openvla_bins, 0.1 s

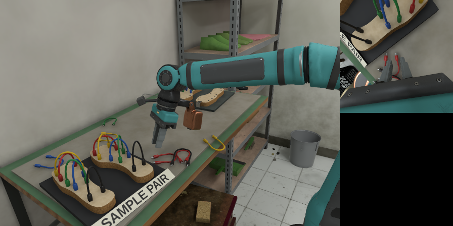R -43 100 846, -24 94 25, -43 -34 84, 22. Camera 490, -6 -92 -39

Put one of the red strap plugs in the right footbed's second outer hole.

128 128 128 128 128 128 51
